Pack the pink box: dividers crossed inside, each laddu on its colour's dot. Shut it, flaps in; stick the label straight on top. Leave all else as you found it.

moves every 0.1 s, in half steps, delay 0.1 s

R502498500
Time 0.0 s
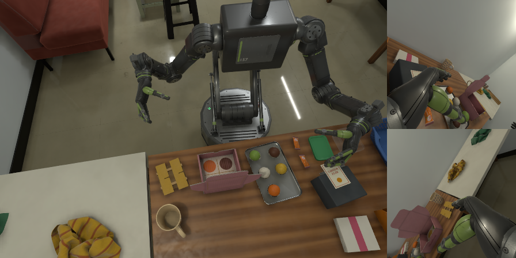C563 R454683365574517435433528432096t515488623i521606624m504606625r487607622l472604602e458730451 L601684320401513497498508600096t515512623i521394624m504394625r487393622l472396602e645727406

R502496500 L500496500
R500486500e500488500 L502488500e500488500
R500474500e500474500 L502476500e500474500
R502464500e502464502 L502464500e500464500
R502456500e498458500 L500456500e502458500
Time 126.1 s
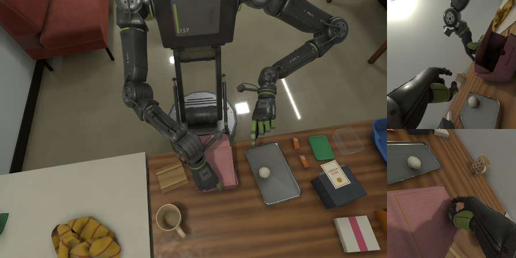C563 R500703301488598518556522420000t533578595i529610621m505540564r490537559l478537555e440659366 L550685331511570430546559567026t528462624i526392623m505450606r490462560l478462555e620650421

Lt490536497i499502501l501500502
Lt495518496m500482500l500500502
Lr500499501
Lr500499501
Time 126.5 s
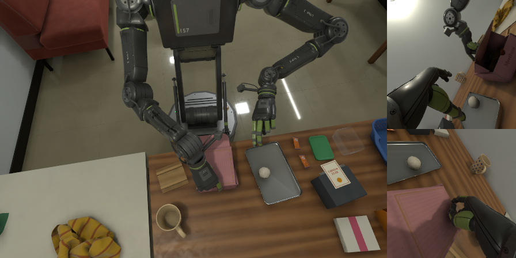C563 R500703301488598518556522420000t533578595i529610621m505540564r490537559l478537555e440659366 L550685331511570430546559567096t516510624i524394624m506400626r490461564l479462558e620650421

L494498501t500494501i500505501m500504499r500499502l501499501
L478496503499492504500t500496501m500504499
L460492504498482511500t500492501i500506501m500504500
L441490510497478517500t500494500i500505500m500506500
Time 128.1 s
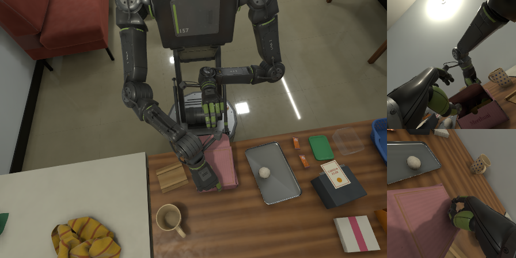C563 R500703301488598518556522420000t533578595i529610621m505540564r490537559l478537555e440659366 L504682345508550414496587550058t515489624i524416625m506417625r490460566l479461559e574690414

Lt500496500i500505500m500505500
L500498500t500496500i500505500m500505500
Lt500496500i500505500m500505500
Lt500496500i500505500m500505500
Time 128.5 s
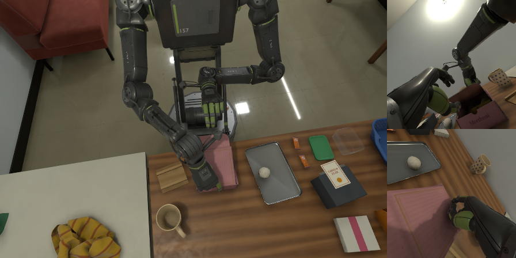C563 R500703301488598518556522420000t533578595i529610621m505540564r490537559l478537555e440659366 L504682345507550414496587550047t515484624i524422626m506423625r490460566l479461559e575690414

Lt500496500i500505500m500505500
Lt500496500i500505500m500505500
Lt500496500i500505500m500505500
Lt500496500i500506500m500505500
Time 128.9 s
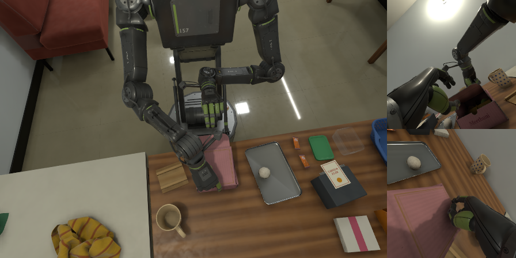C563 R500703301488598518556522420000t533578595i529610621m505540564r490537559l478537555e440659366 L504682345507550414496587550035t515479624i524429626m506430625r490460566l479461559e575690414

Lt500496500i500506500m500505500
Lt500496500i500506500m500505500
Lt500495500i500506500m500505500
Lt500495500i500506500m500505500
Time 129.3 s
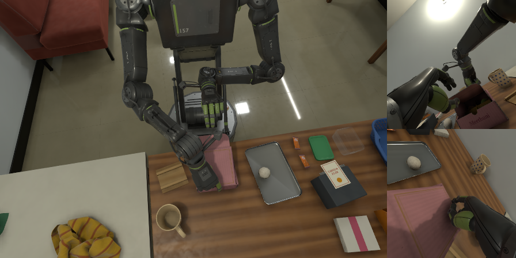C563 R500703301488598518556522420000t533578595i529610621m505540564r490537559l478537555e440659366 L504682345507550414496587550023t515475624i524436626m506437625r490460566l479461559e575690414

Lt500495500i500506500m500505500
Lt500495500i500506500m500505500
Lt500495500i500506500m500505500
Lt500495500i500506500m500505500
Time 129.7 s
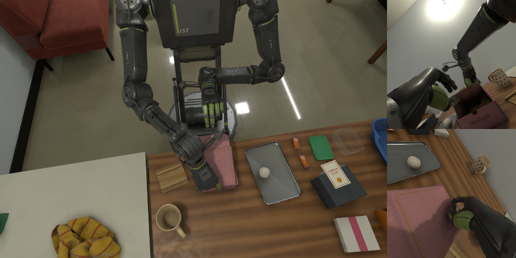C563 R500703301488598518556522420000t533578595i529610621m505540564r490537559l478537555e440659366 L504682345507550414496587550010t515468624i524444626m506443625r490460566l479461559e575690414

Lt500495500i500505500m500505500
Lt500495500m500504500
R499498504 L499500496t500495500m500503500
R499498506500498500500 L501502487t500495500
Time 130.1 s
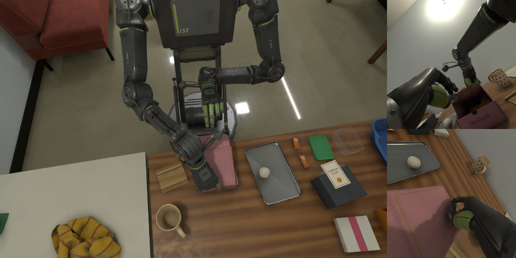C563 R500703301488598518556522420000t533578595i529610621m505540564r490537559l478537555e440659366 L504682345507550414496587550000t515463625i524449626m506448625r490460566l479461559e575690414

L503502483500498500500t500497500
L503504483t500494498i499503499m500503499r500500499
L501504484t500491497i499505498m499504498r500499498l500500498
L500504482500498500500t501489496i498506498m499505497r500500497l500500497
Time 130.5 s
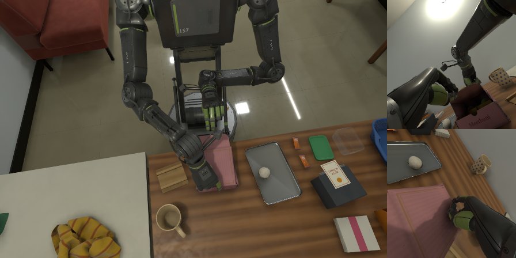C563 R500703301487598518557522421000t533578595i528610621m505540564r490537559l478537555e440659366 L504683341508550414495587550000t515459625i524449626m507449626r490460566l479461559e574690412

Ri501500500 L501506484t500495498i499502498m500503498r500500497l501500497
L499508486t500498499i499501499m500501499r500500497l501500497
Ri501499501 L500514492l500499498
L500520500t501496499r500499498
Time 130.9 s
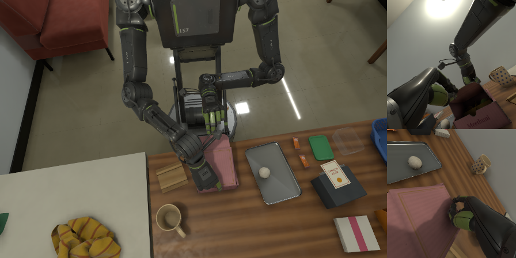C563 R499703301488598518557522421000t533578594i528613620m505540564r490537559l478537555e440659366 L505685338509550414495587550000t515460624i523452625m506452624r490460562l479461556e574690411

Ri501495502 L499524506
Ri501494502 L499526506e502500502
R501500504i501493502 L500522502508500500500i501499500
L503514493520500500500t501495498
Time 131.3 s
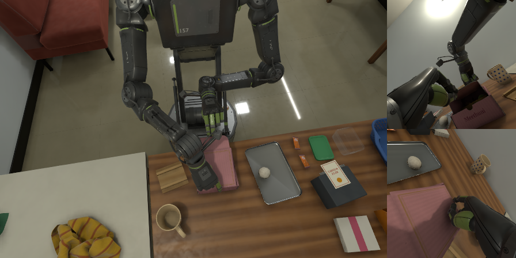C563 R499703301488598518557521420000t533578595i528614620m505540564r490537559l478537555e440659366 L504689339509550414495587550000t514461625i523453625m506452624r490459560l479460555e574690412

Ri502492503 L502510489520500500500i501498500
Ri502492503 L501510487513500501500
L503508485506500501500
Ri502490504 L503506483504500499500
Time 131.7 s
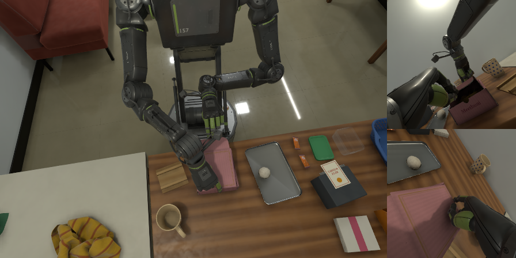C563 R499703301488598517556521420000t533578595i528614620m505540564r490537559l478537555e440659366 L505692337508560421494580560000t514461624i523454624m506452623r490459560l479460555e573690412

R499500506500498500500i502490504 L502508479504500499500t500495499
R499502506498498498500i502490503 L502512473508500500500i501497500
R499502506 L502514473508500500500t501491497i500500499m500502499
R499502506 L503514475506500501500t501490496
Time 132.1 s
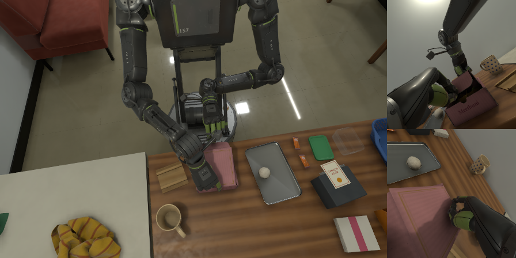C563 R500703301488598516557520420000t533578594i530607622m505540564r490537559l478537555e439660367 L505695332508564424494577564000t514461624i523453624m506451624r490459560l479460555e573689410

R499504504498498498500i501496501 L502514479504500501500t501490497m500503499
R499504504t500499500i500497501 L502514481504500501500t502489497i499501499r500499499l500500499
R497504507495498497500 L502512491t502488496i499502499m500504498e500496490
R497508507493500495500i500498501 L500514502r500499498l500499498
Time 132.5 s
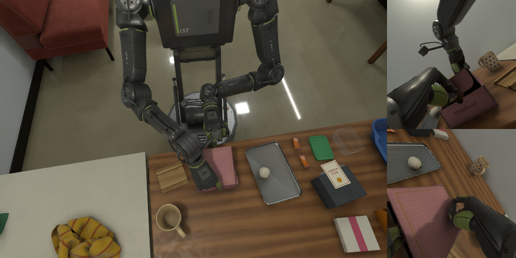C563 R500704301490598515557518420000t533578594i530606622m505540564r490537559l478537555e437661368 L505698328507567426493575566000t514460624i523453624m506452624r490459560l478460554e573689408

R497510505493500495500i500499501 L500512508t502487495i499503498
R497510505495498497500i500500501 L498506511t502486495m499504498
R496510503495500497500t500499502i500501500 L498502509t502490497i499501499m499502499r499499497l500499498
R496512503495500497500i500499500 L500502508t501497499i501498501m500499501r499499498
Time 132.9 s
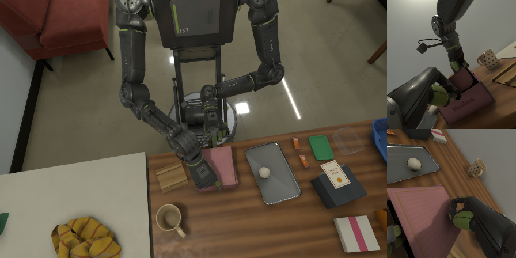C563 R500705301494599509558511419000t533579593i529607623m505540564r490537559l478537555e435664369 L505701330507567426494574566000t514459624i523453624m506452624r490458558l478459553e573689409

R496512503496500499500t500498503i499498500 L500502508r499500500l501500500
R496512503496500499500i499501499 L499500506i501498500m500499500r500501502l501501502
Ri500502499 L499498504t500497499r500501503l501501503
Ri500503499
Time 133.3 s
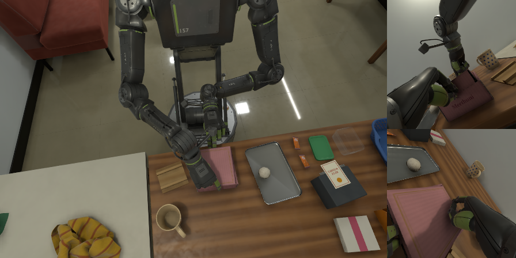C563 R500706301496600506558507419000t533579594i528607622m505540564r490537559l478537555e433666371 L505701331507567426493574566000t515460624i524452625m506451624r490458558l478459553e573689410

hold
Rt500497503 Lr500500501
hold
L514496507492500500500
L533490513481502498500l500501500
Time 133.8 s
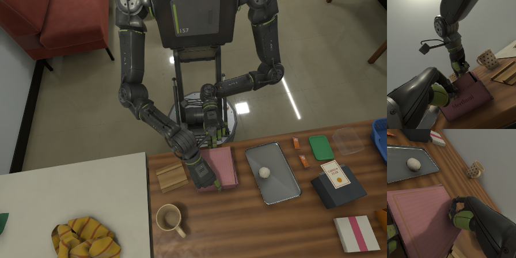C563 R500706301496600506558507419000t533578594i529609622m505540564r490537559l478537555e433666371 L505701331507567426494574566000t514460624i523453625m506451624r490458560l479459554e573689410

L539472510481502498500m500501500
R499502504t499498503 L534454497487500499500
L525450481494500499500e525480483
L520458467e519480474
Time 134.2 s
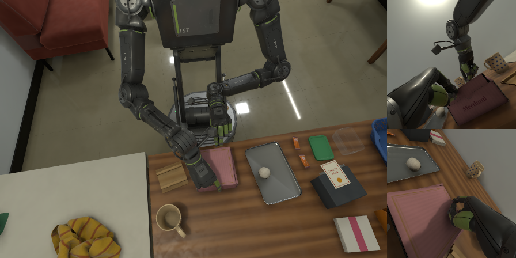C563 R500707301496600506558507419000t533578594i529609622m505540564r490537559l478537555e433666371 L513696332507558419495582558000t514460624i523453625m506451625r490458560l478460554e580687412

L513482463e508486478
L507510464
L501524477
L497526496
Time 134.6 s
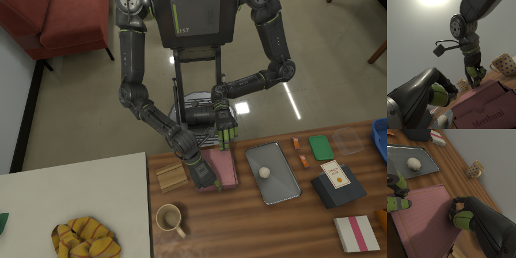C563 R500707301496600506558507419000t532578595i529609622m505540564r490537559l478537555e434666371 L516692324507557418495582557000t514460624i523453625m506451625r490458560l478460554e582684408

L497516507
hold
Rt500499501 Li501498500
hold
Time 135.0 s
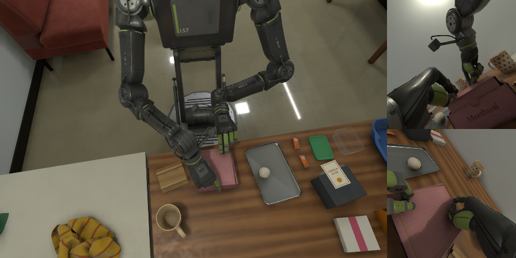C563 R500707301496600506558507419000t532578595i529609622m505540564r490537559l478537555e433666371 L516696323507557418495582557000t514460624i523453625m506451625r490458560l478460554e582685409

L500500502
R498484500 L501506504
R497462496t500499500 L502518508
R484450491495492495500t500500499 L502522508500498500500
R461458490492482489500t500501499 L501522506
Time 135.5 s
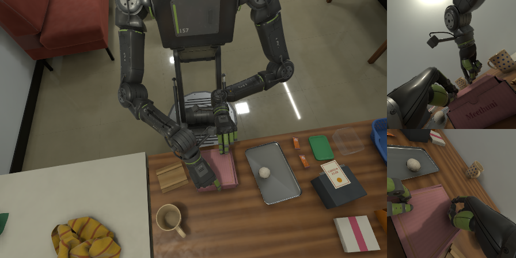C563 R499704301496600506558507419000t532577596i529609622m505540564r490537559l478537555e433665370 L516698324507557418495582557000t514460624i524453625m506451625r490458560l478460554e582685409

R445470493489476486500t500501499 L501518504
R440482498488472484500 L499516504
R444492504487470484500 L498510502
R448496505487470484500 Lt500498499m500502499
